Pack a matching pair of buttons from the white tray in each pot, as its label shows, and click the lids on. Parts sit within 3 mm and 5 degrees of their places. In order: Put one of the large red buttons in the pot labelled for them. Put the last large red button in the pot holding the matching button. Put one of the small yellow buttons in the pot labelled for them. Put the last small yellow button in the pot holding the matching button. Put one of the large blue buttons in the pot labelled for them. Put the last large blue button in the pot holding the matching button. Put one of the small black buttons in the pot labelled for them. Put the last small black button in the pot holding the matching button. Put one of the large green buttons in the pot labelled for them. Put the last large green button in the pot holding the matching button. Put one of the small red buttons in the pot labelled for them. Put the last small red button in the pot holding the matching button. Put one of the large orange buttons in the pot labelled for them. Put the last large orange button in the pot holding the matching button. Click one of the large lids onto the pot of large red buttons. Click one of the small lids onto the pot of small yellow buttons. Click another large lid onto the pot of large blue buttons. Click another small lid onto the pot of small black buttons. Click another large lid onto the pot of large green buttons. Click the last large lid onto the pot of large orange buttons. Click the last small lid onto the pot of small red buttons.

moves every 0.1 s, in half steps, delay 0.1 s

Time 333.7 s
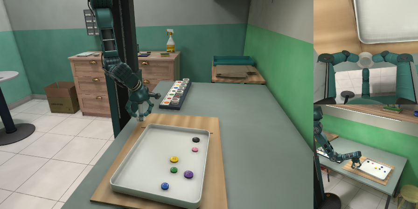C524 R479609461500600500423500437036t500473636i522513636m477513636e441559509

R557498593
R554500593
R556500592
R557500593
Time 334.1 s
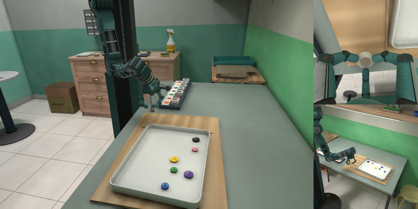C524 R492608482499600499423499437036t500473636i522513636m477513636e441562522

R557500593
R557500593
R556500595
R554500593
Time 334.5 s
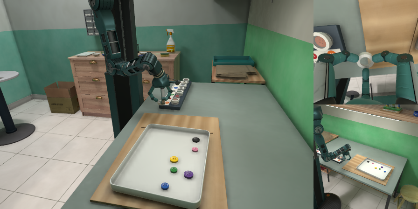C524 R504608502499600500423499437036t500473636i522513636m477513636e440564531

R556500592
R556500592
R554500590
R553502586
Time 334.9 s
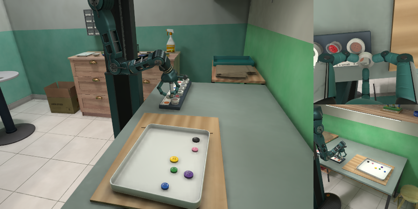C524 R516608523499600500423499437036t500473636i522513636m477513636e442564535

R547504576
R538504562
R525506544
R514510525
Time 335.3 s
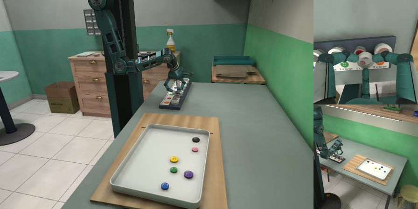C524 R526609538499600500423499437036t500473636i522513636m477513636e448563537

R506508510
R503504503
hold
hold
hold
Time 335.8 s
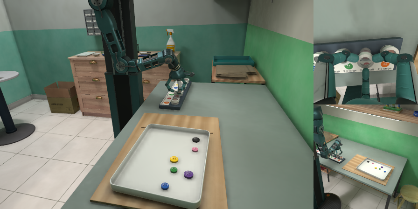C524 R527610540500600500423500437036t500473636i522513636m477513636e449563538

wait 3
R500506500
R500514500
R500518500
R500520500
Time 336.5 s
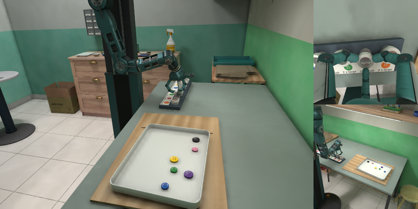C524 R527612540500600500423500437036t500473636i522513636m477513636e449563538

R500516500
R500510500
R500504500
hold
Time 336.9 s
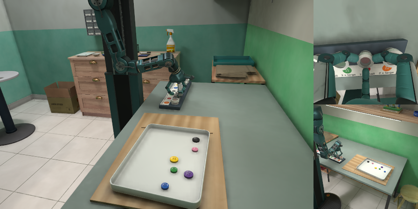C524 R527615540500600500423500437036t500473636i522513636m477513636e448563538

hold
R500508500t500510495i486492492m514492492
R500514500t500511494i485491491m515492491
R499518498m516491491
R500522500
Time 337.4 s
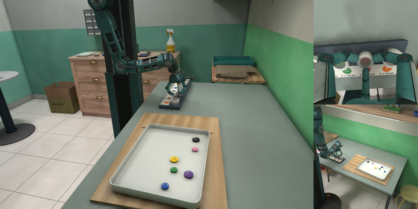C524 R527616540500600500423500437036t500473636i522513636m477513636e448563538

Ri484491491
hold
hold
R500514500i485492492m514492492
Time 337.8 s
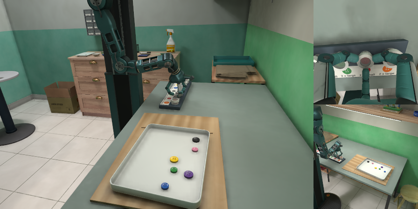C524 R527616540501600500423501437037t500473636i522513636m477514636e449563538

R500508500t500510496i486492493m514492493
R500502500t500509496i487492493m513492493
R500496500
Ri488493493m512493493
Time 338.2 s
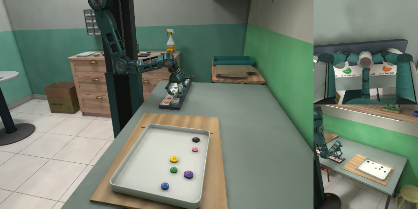C524 R527615540500600500423500437036t500473636i522513637m477513636e448563538

R500496500
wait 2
R500498500t500504498i494496497m506496497
R500500500t500499500i499500500m501500500
Ri501500500m499500500
Rt500498500i502501500m498501500
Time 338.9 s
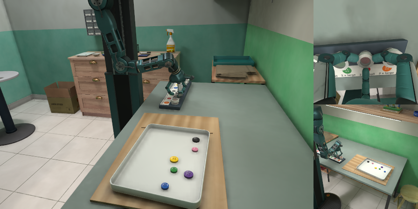C524 R527615540500600500423500437037t500473636i522513637m477513637e448563538

R500502500t500497500i503502500m497502500
Rt500495500i505503500m496502500
Rt500497500
hold
R498494501t500497504i505503505m495503505
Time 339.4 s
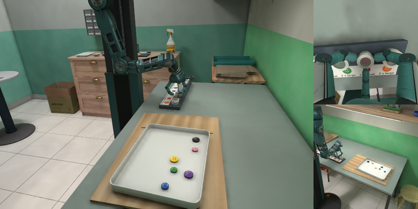C524 R527615540500600500423500437045t500468637i527515637m473515637e448563538

R498484501t500492511i509505513m491505513
R497464500t500487514i513507514m487507514
R496440498t500484511i512507509m488507509
R479430500t500483505i515509504m485509504
